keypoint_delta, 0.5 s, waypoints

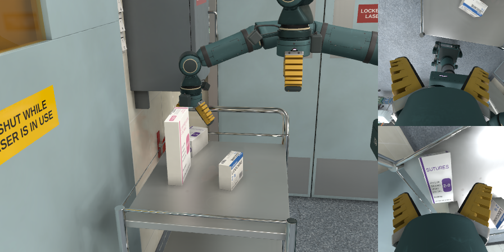R -7 444 1244, 0 100 0, 90 0 -44, 87. L 217 225 858, 0 100 0, 20 0 98, 87. Camera 541, -1 34 94, 100 4 0

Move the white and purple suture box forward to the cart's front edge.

R497557501499501500500501502 L500500500501500504499500496
